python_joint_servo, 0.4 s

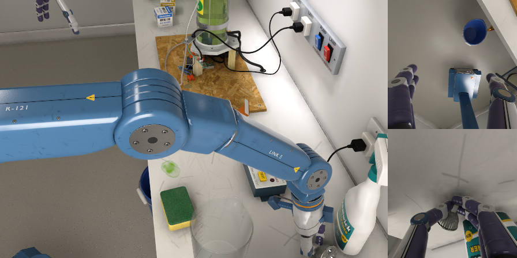R joints 99 46 45 -22 -40 -41, 529 -692 21, 5 -26 -97, 98 18 0, 0, tips 0 -6 145, 12 7 144, -12 14 147. L joints 126 0 67 0 -58 90, 659 225 209, 0 0 -100, 0 -100 0, 126, tips 0 75 145, 12 -74 147, -12 -74 147. Torso joints 765. Camera 44 -731 764, 59 43 -69, 59 -81 0
right.servo_j([1.722, 0.798, 0.783, -0.379, -0.690, -0.710])
right.gripper.move(0.000)
right.move_thumb(0.000, -0.006, 0.145)
right.move_index(0.012, 0.007, 0.144)
right.move_middle(-0.012, 0.014, 0.147)
left.servo_j([2.202, 0.000, 1.172, 0.000, -1.015, 1.570])
left.gripper.move(0.126)
left.move_thumb(0.000, 0.075, 0.145)
left.move_index(0.012, -0.074, 0.147)
left.move_middle(-0.012, -0.074, 0.147)
torso.move(0.765)

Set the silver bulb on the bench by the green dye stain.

right.servo_j([1.892, 0.830, 0.933, -0.573, -0.697, -0.577])
right.move_thumb(0.000, 0.000, 0.142)
right.move_index(0.012, 0.009, 0.146)
right.move_middle(-0.012, 0.003, 0.144)
left.servo_j([2.203, 0.001, 1.174, 0.000, -1.014, 1.569])
